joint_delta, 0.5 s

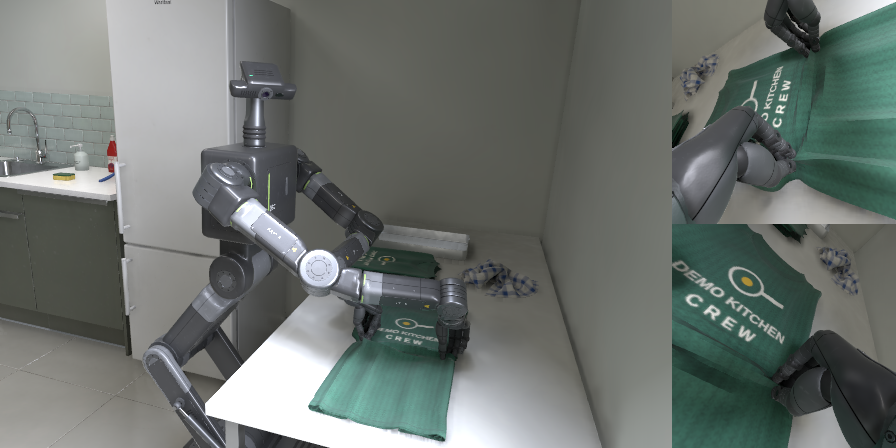R joints 58 9 -38 37 72 -77 -78, 581 -92 818, 0 0 -100, 4 100 0, 1, tips 14 33 124, 21 49 125, 1 50 126, -13 48 122, -28 49 109. L joints 59 -6 -95 86 28 -110 124, 376 -89 818, 0 0 -100, -82 -57 0, 0, tips 14 -37 125, 21 -50 125, 6 -50 125, -13 -48 122, -28 -49 109. Torso joints 330. Base. Camera 645 -1245 1450, -29 92 -26, 95 31 4

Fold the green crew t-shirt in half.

R499505500516499494512499t507543478i497476488m504486493r500500500l500500500 L504501505506503491498500t507458477i496524488m500511494r500500500l500499500 B500500500
